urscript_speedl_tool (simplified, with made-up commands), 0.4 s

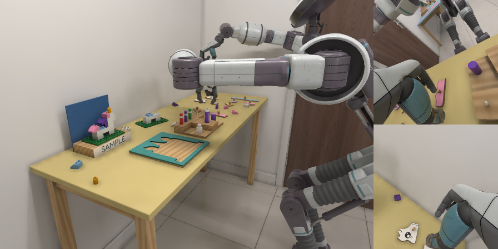R 138 205 1745, 0 100 0, -92 0 39, 29, tips 22 24 154, 22 92 155, 9 55 93. L 113 363 1394, 1 98 21, -99 -1 10, 28, tips 21 -24 153, 22 -92 154, 9 -54 93. Base. Camera 461, 0 34 94, 100 1 0

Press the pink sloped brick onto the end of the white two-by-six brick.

right: speedl(in_tool([0.000, 0.000, 0.000, 0.00, 0.00, 0.00]), a=5)
right: rq_move(193)
right: set_thumb([0.000, 0.000, 0.000])
right: set_index([0.000, 0.000, 0.000])
right: set_middle([0.000, 0.000, 0.000])
left: speedl(in_tool([-0.070, -0.142, 0.033, 0.28, -0.13, 1.13]), a=5)
left: rq_move(195)
left: set_thumb([0.000, 0.000, 0.000])
left: set_index([0.000, 0.000, 0.000])
left: set_middle([0.000, 0.000, 0.000])
set_base([0.000, 0.000, 0.000])
